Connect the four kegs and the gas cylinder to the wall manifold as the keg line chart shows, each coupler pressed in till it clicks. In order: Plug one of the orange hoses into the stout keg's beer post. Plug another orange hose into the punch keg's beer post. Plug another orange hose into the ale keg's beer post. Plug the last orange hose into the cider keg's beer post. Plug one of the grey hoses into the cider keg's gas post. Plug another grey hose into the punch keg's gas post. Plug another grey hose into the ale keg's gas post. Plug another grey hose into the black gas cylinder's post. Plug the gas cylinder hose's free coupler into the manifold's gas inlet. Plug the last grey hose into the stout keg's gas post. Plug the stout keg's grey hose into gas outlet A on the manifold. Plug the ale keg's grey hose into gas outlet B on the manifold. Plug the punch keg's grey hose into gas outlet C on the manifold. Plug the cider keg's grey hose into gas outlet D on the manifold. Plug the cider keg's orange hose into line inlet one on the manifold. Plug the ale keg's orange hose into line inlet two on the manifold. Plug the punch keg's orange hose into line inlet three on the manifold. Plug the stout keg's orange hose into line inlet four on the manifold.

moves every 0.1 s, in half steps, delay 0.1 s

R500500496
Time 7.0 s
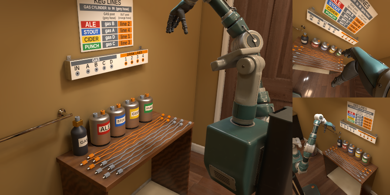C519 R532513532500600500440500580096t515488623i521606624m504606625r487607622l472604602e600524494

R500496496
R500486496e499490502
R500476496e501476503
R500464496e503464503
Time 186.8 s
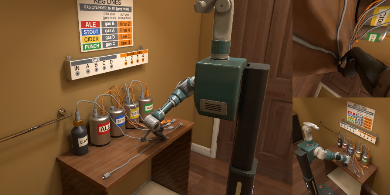C519 R525675577571567522456518588003t515535623i515562625m507544565r490541558l479540553e560597588

R488444491493490512500t503521492i504476491r500501498l500501498
R485444490491486518500t502518494i503480493m500501498l500501499
R483446489489484523500r499501499
R480448486488480525500t503521492m500501500
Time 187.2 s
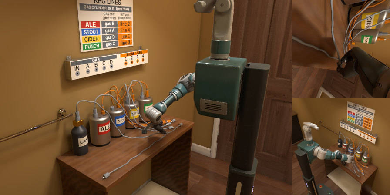C519 R523665575563574523448518583004t514533624i515561625m507545562r490542556l478541550e563591593

R480446486489478528500
R478446485488478530500
R475442486488480530500e539462522
R475442486490480530500e538462519
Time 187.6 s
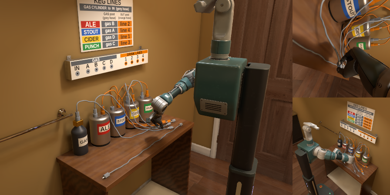C519 R518654573544587525433513573005t514533624i515561625m507545562r490543555l478542550e571584598

R474440485492480531500e540464518
R474440485493478529500t504523491i504479492
R472438484495478530500t503521492i503482493
R472438484496478531500
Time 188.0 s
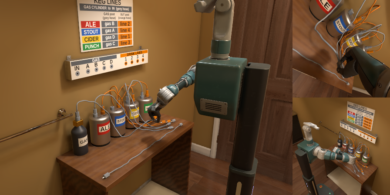C519 R511642571521595524421502562005t514533624i515561625m507546562r490543555l478542550e578577602

R467436487496480531500
R462438487496480531500t504523491i504480492
R456440487498478532500t503521493i503482494
R452442485499476530500e522478504
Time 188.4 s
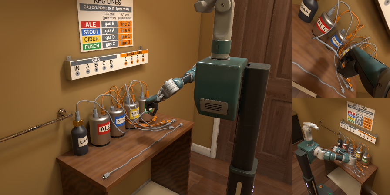C519 R503630568496597522414485550005t514533624i516561625m507546562r490543555l478542550e585573603

R449442482499476530500t504525490i503478491e516480504
R449444476499476530500t505529487i505473488e510488502
R452446470501476530500t505532485i505469486e506496500
R455444467502476529500t505529488i504474489e504494501
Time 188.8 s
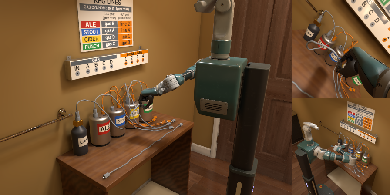C519 R492618565472594519412467535004t514534624i517561625m507546562r490543555l478542550e588569604

R455444461502476527500t506532485i506470486
R456442459504474527500t506531486i506471487
R455442456506474528500t506528488i505475489
R455442456506474528500i505474489
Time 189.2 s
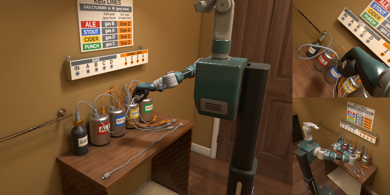C519 R482606557452586514415450519004t514534624i515561625m507546562r490543555l478542550e586569604

R452442457506474528500t506533485i506470486
R448442458507474526500t507536482i507467483
R445444459509474527500t507540478i508464480e470498499
R443444460510474528500t507541477i508462479
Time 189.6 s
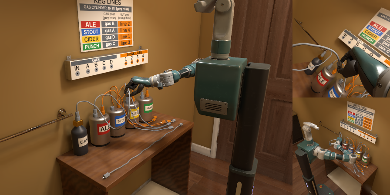C519 R471594549434575507425434501004t514534624i515561625m507546562r490543555l478542550e581570604

R442446462511476526500
R439444463511476526500i508462478
R434446465514478525500
R428450469515480523500
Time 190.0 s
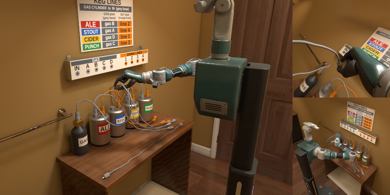C519 R458582541421561500440422483003t514535624i516561625m507546562r490543555l478542550e572570602

R422454475516482524500e439506480
R416460484517484522500
R412466493519488518500
R413472502516490515500
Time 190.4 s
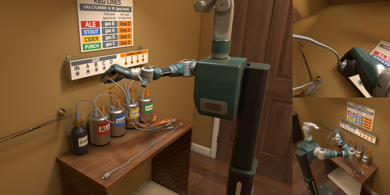C519 R442572536413548495456417466003t514535624i516561625m507546562r490543555l478542550e560571598

R420478511515494512500
R430486520512496509500
R446492522
R462496519503500503500
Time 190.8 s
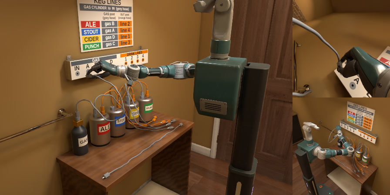C519 R424567539409541495465418455003t514535624i516561625m507546562r490543555l478542550e548574593

R477496515
R486498507t509540477
Rt509538479i507465481
Rt507531485i505471487
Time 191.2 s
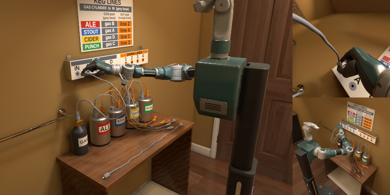C519 R418567543408540495466418454003t514535624i516561625m507546562r490543555l478542550e545577590

Rt505524491i503479492m500500499r500501499l500501499
Rt505520493i503482494
Rt504520492l501500500
Rm500500501r500500501l501499501
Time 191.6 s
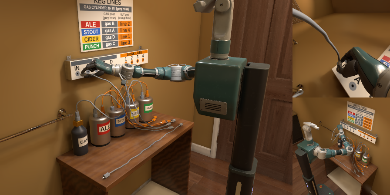C519 R418567543408540495466418454005t516534624i515561625m507546561r490543555l478543550e545577590

hold
hold
hold
hold
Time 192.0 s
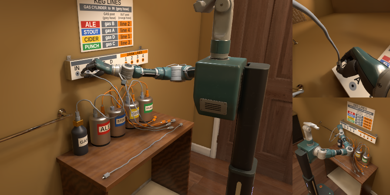C519 R418567543408540495466418454005t517534624i516562626m507546562r490543556l478542551e545577590

hold
hold
hold
hold
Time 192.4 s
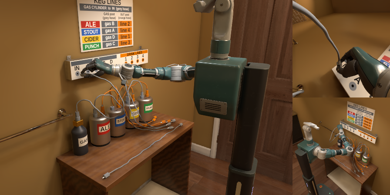C519 R418567543408540495466418454005t517534624i516562626m507546562r490543556l478542551e545577590

hold
hold
hold
hold
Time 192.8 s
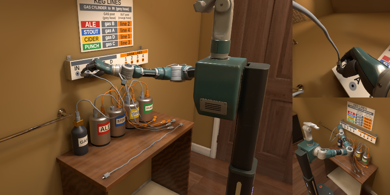C519 R418567543408540495466418454005t517534624i516562626m507546562r490543556l478542551e545577590

Rt501520493i502481493
hold
hold
hold
